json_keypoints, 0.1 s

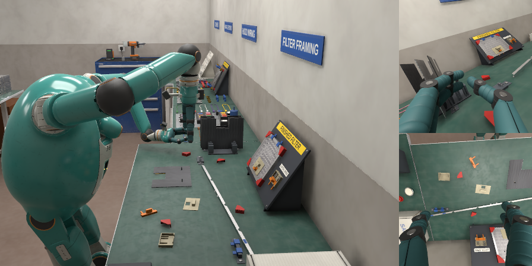R 448 -236 322, 0 0 -100, 0 100 0, 126, tips 0 -75 146, 12 74 147, -12 74 147. L 467 404 96, 91 -40 10, -33 -85 -41, 6, tips 0 12 145, 12 -11 147, -12 -11 146. Base. Camera 409 -1377 676, 6 95 -30, 100 -6 0
{"right": {"points": [448.6, -236.0, 442.1, 448.5, -309.2, 322.2, 448.4, -163.1, 322.0], "thumb": [0.0, -74.9, 145.6], "index": [11.5, 73.6, 146.7], "middle": [-11.5, 73.6, 146.7]}, "left": {"points": [358.1, 452.9, 84.3, 463.0, 393.6, 91.1, 471.5, 415.4, 101.4], "thumb": [0.0, 11.6, 145.2], "index": [11.5, -11.0, 146.7], "middle": [-11.5, -11.1, 146.4]}, "base": [0.0, 0.0, 0.000]}

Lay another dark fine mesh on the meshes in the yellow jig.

{"right": {"points": [448.6, -236.0, 442.0, 448.6, -309.2, 322.2, 448.4, -163.1, 321.9]}, "left": {"points": [367.5, 449.3, 89.6, 481.5, 410.2, 95.0, 486.7, 434.7, 100.9], "thumb": [0.0, 11.8, 145.2], "index": [11.5, -10.9, 146.8], "middle": [-11.5, -11.2, 146.3]}, "base": [-0.1, 0.1, 0.000]}
